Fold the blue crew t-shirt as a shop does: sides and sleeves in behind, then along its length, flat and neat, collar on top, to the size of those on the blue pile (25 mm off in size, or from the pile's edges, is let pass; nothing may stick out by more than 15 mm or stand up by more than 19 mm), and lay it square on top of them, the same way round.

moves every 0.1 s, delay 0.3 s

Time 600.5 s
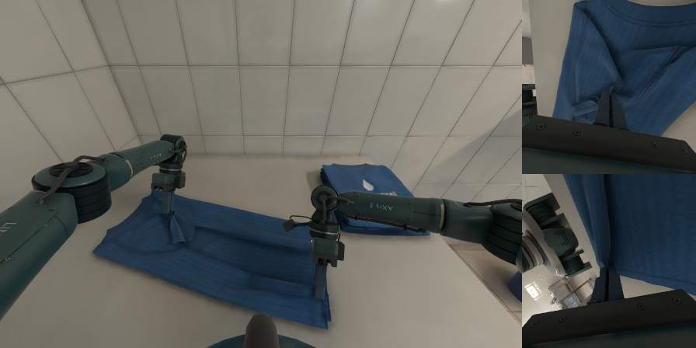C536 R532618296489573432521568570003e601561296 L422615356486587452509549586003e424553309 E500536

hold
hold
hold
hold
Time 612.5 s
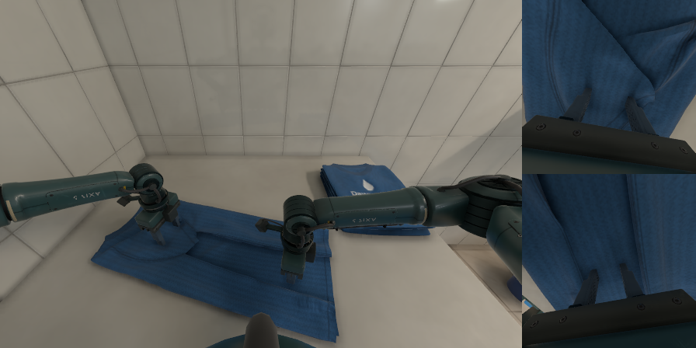C536 R521625312504600499525500597037e592554303 L428623340497600502525499597060e383548285 E500536

R516502492499498499500 L513502486500498500500
R517501493 L514503486
R517501493500499500500 L515503487499499499500
R518502493500498500500 L516503487499498500500
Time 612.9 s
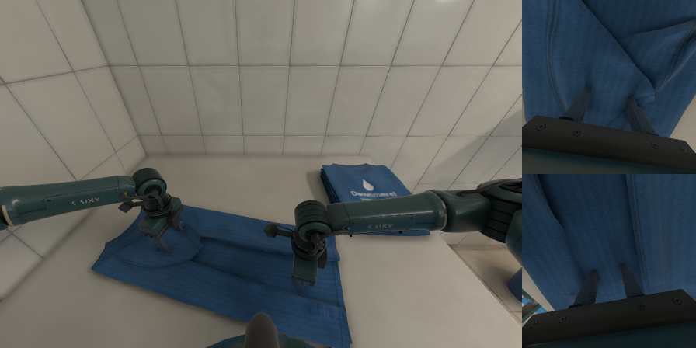C536 R527625309503600500523500597037e598553300 L433623335496600502523499597060e383548285 E500536

R519501493 L518502487499498500500
R520501494500499499500 L519502488
R520501495500499499500 L519503489500499500500
R520501495500498500500 L519503489500498500500
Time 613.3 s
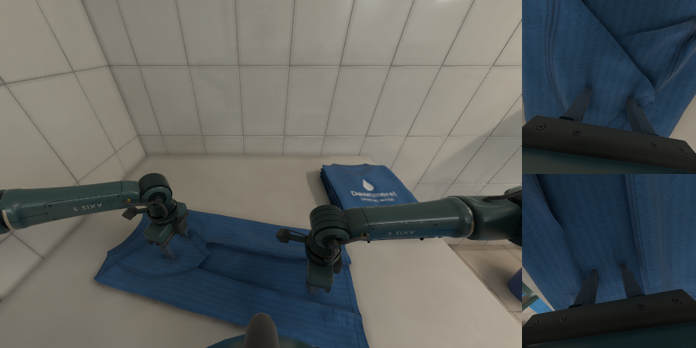C536 R534625306503600499521500598037e605553295 L439623330496600501521499598060e384548286 E500536

R521501495 L520502490
R521501496500499499500 L521502491499499499500
R521501497 L521503492499499499500
R522501497500499500500 L521503492
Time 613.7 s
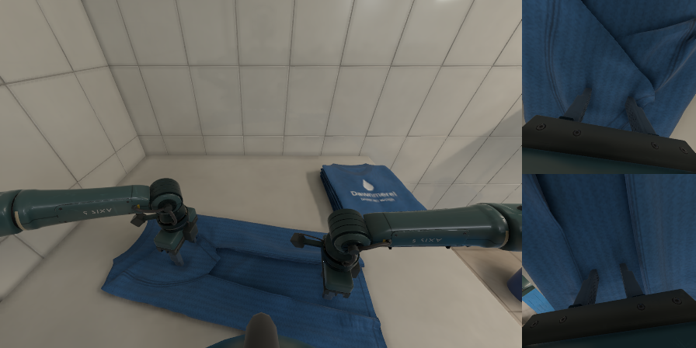C536 R542625304503600500519500598037e612551288 L447623326496600502519499598060e387549289 E500536

R522501497500499500500 L521502493500499500500
R522501498 L522502494
R521501499500499499500 L521503495499499500500
R521501499 L521503495
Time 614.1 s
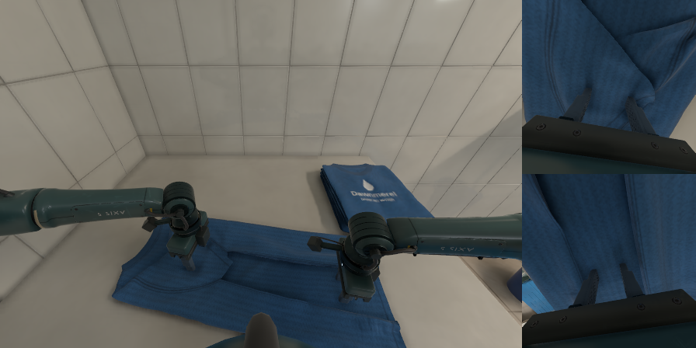C536 R552625302503600500517500598037e619550280 L456623323497600501518499598060e392551294 E500536

R521501499 L521502496
R521501500 L520502496500499499500
R520501500500499500500 L520502497
R519501500 L519502497
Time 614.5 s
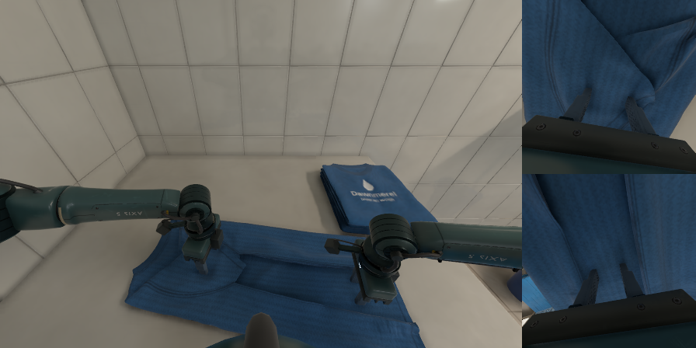C536 R560625301504600500516500599037e625549271 L465623321496600501517500599060e398552298 E500536

R518501500 L518502498
R518501500 L517502499
R517501501 L517502499
R516501501 L516502499
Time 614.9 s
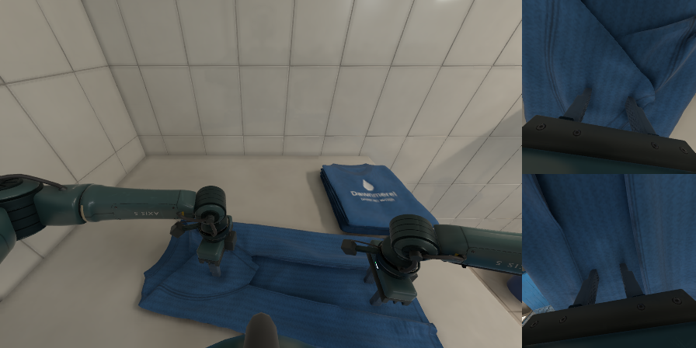C536 R569625301503600500515500599037e628548264 L473623320497600501516499599060e404553302 E500536

R514501501 L514502499
R512501501 L512502499
R511501500 L511502499
R509501500 L510502499
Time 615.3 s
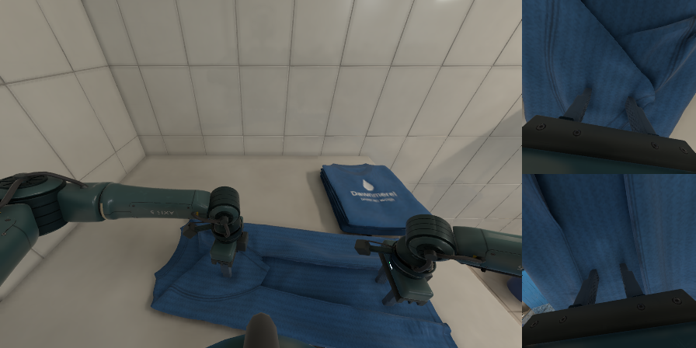C536 R575625301503600500515500599037e630547258 L479623320497600501516499599060e410554305 E500536

R507501501 L507502500
hold
hold
hold
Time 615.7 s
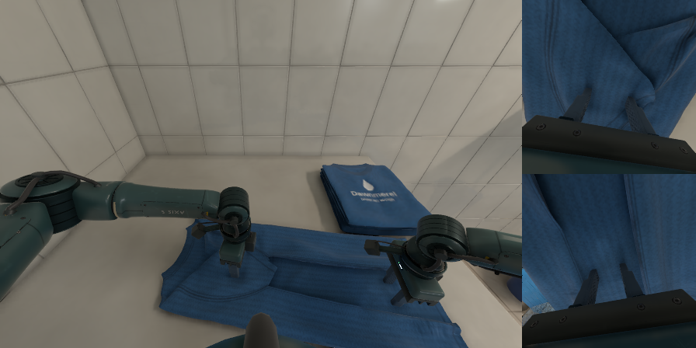C536 R579625301503600500515500599037e631546255 L484623319497600501516499599060e413554306 E500536

hold
R501499501 L501500500
R500497501 L501498500500499500500
R500495501500501500500 L500496500
R500494500 L500495500
R500493500500501500500 L500494500
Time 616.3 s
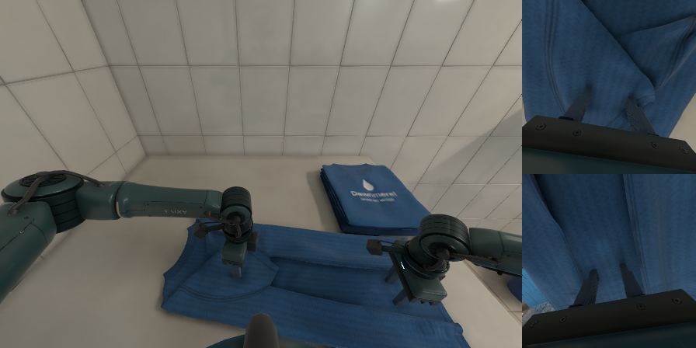C536 R580625301504600499515500599037e631546254 L484623319497600501516499599060e414554306 E500536

R500493500500501500500 L500493500
R500493500501501500500 L500493500500499500500
R500492500501501500500 L500493500
R500492500500502500500 L500493500
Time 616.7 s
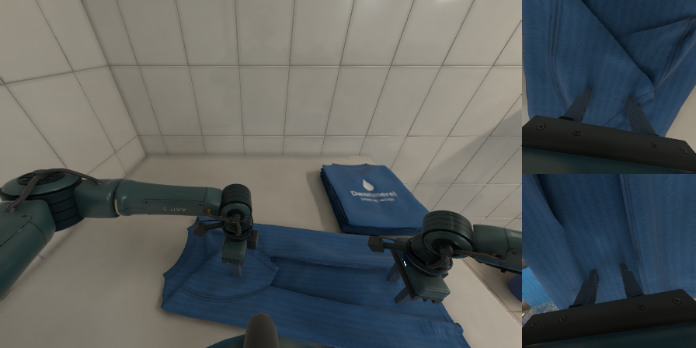C536 R580622301503600499517500599037e632546253 L484621319497600501515499599060e413553306 E500536

R500492500500502500540 L500493500500499500520
R500492500500502500540 L500493500
R500491500500502500537 L500493500500499500500
R499491501501505501500 L500494501500497499500
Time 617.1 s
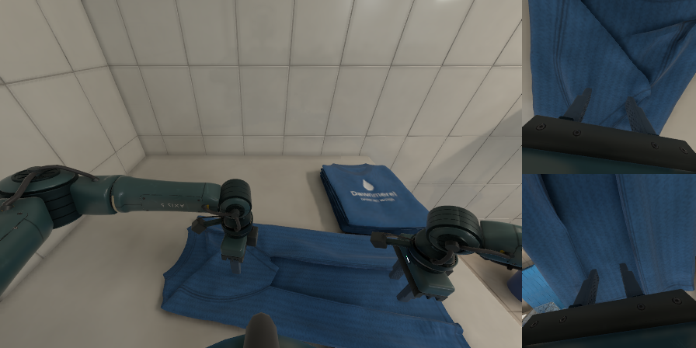C536 R580618301503600500519499598038e632545252 L484618319497600501514499599060e413552306 E500536

R498491503502510501500 L500495501500495499500
R497491505502513501500 L501495500500493499500
R496491507503515501500 L501495500501492499500
R495490510503516502500 L501495501501491499500
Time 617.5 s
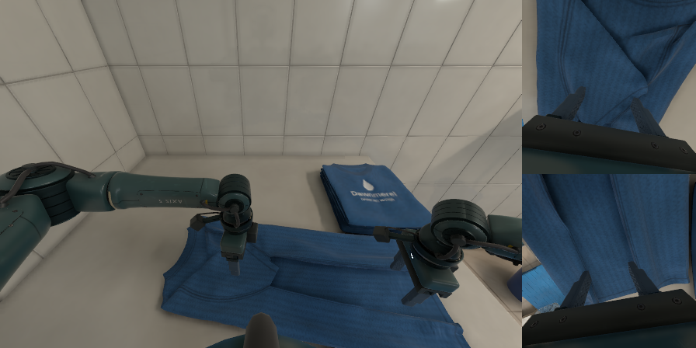C536 R580614301503600501526498597074e632544251 L484615319498600501510499599080e412550306 E500536

R494490512503516502500 L501495501501491499500
R492490514503516501500 L501496501500491498500
R490490516503516501500 L501496501500491498500
R489490519503517502500 L501496502501490499500
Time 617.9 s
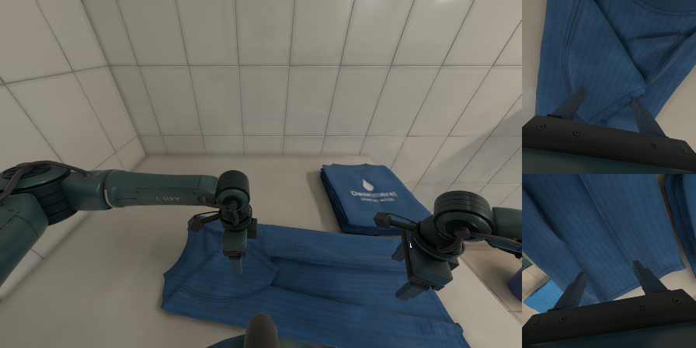C536 R578610305501600505547495588080e632544253 L485612320499600502498498600080e412550306 E500536

R489491521503518502500 L502496502501490499500
R488492522503518502500e493496522 L502497501501490498500
R487492523504517502500e491496522 L501497501501490498500
R487494524504517502500e490498522 L502497502500490499500
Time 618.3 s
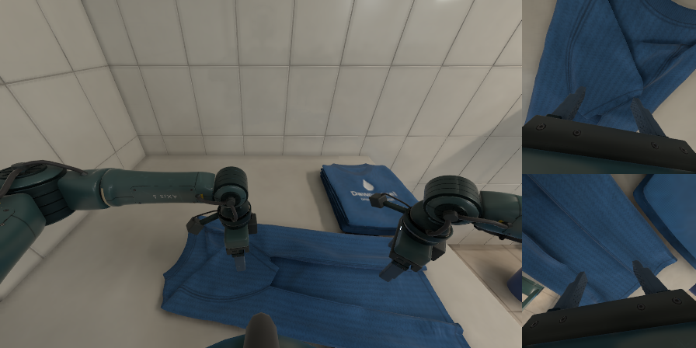C536 R574606312501600509568493573080e630544261 L485611320501600503483497599080e411550306 E500536

R487496524503518502500e489498523 L502498502500490499500
R487497525503518502500 L502498503501490498500
R486498525504518501500 L502499503501490498500
R484500528504517501500 L504499503501490498500
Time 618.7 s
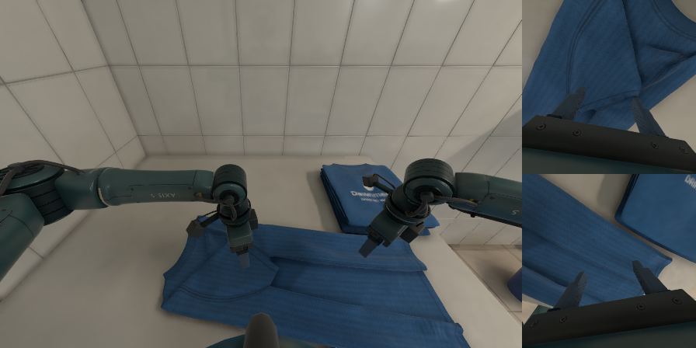C536 R568603322502599514585491551080e625542271 L486609321503600504468497595080e411550305 E500536

R483501531503517502500 L505499504501490498500
R482501534503517502500 L505499505501490499500
R480501535504517502500 L506500506500491499500
R479501537504517502500 L507500507500491498500
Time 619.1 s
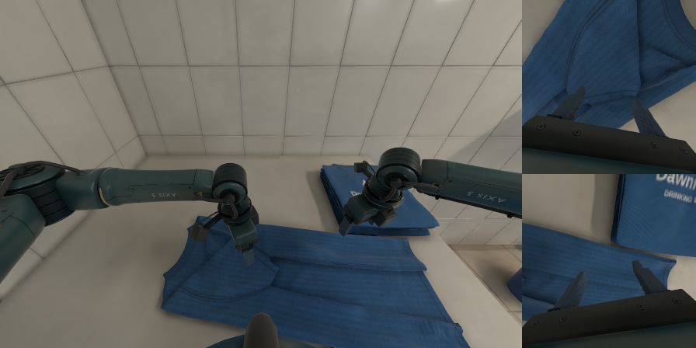C536 R561603334504598518596491526080e618543282 L487609322505600506454497589080e411550305 E500536

R479501537503516501500e472498527 L507500507501490498500
R480501536503516501500 L508499507501490498500
R481500535504516502500 L508499508501490499500
R482501533504516502500 L507500509501490499500
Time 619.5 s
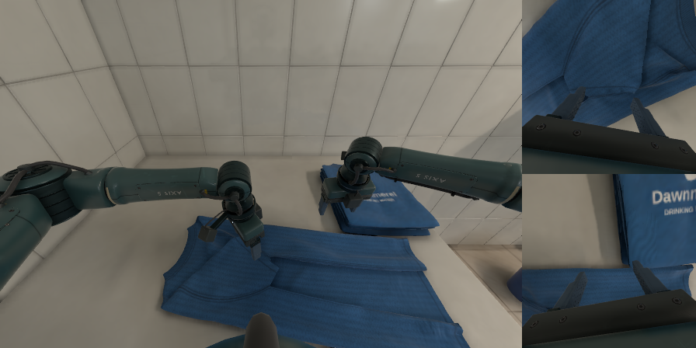C536 R553603350507597521600493500080e606543294 L490608325506599508441497581080e413551306 E500536

R483502530503515501500 L507500508501491498500
R486502526503514501500 L507500507501492498500
R488501522503512501500 L507500507500494499500
R490502519502508501500 L507500507500495499500
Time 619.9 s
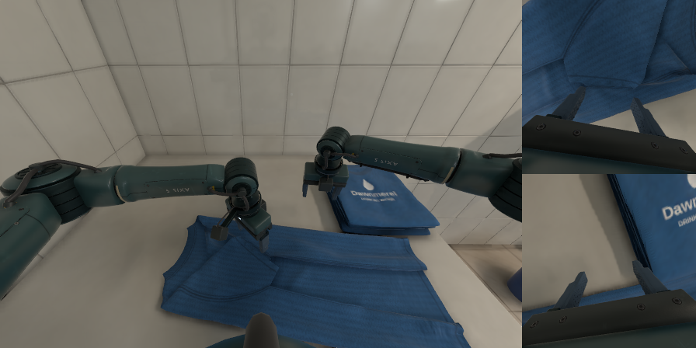C536 R545603365510597524597496475080e592544304 L493608329507599510429497571080e416551307 E500536

R490502517501504501500 L507500507500495499500
R491502515501502500500 L507500507501495500500
R492503514501502500500 L507500507501496500500
R493503514 L507500507501496499500
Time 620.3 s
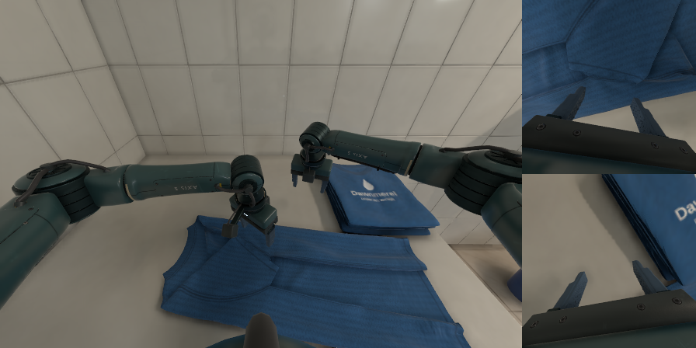C536 R539604375513596525592498460080e583545308 L496608332508599512423499564080e419552308 E500536

R493503513501502500500 L507500507500495499500
R493502511501502500500 L507500507500496499500
R494503510500502500500 L507500507500496499500
R495503509500502500500 L506500507501496500500
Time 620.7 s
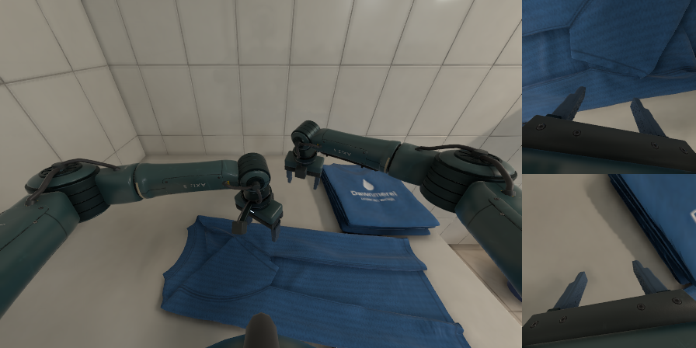C536 R536605381513596525591498458080e575546310 L499608335508599513419499558080e423552309 E500536

R495503508 L506501506501497500500
R496503507501501501500 L506500506500497499500
R497503506501502501500 L505500506500497499500
R498502505 L505500505500497500500
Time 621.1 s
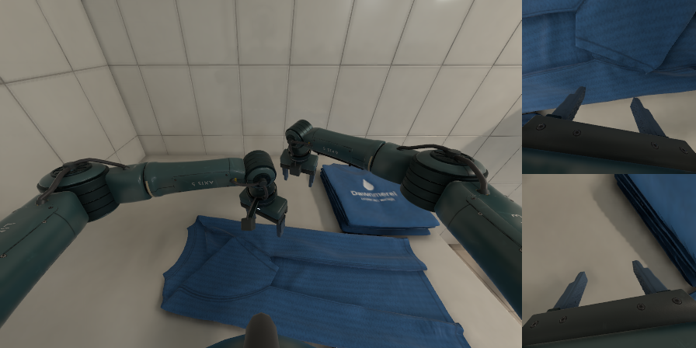C536 R533606385514596525589498455080e568547311 L502608338508599514415499553080e426552310 E500536

R498502504500501500500 L505500504500498500500
R498502503500501500500 L504500504501498499500
R498502502 L503500504501498499500
L502500502
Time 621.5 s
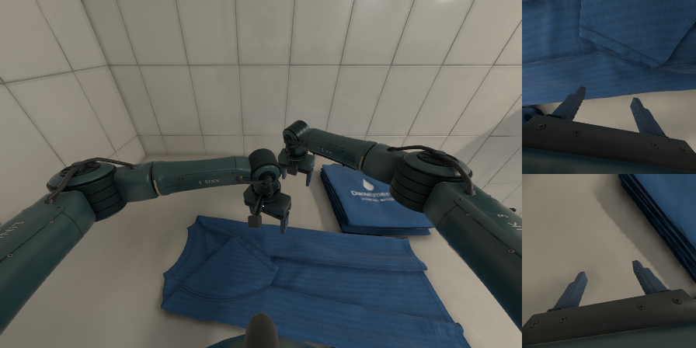C536 R532607388514596525588500453080e565548312 L505608340508599514413500549080e429552311 E500536

R500500501
hold
hold
hold
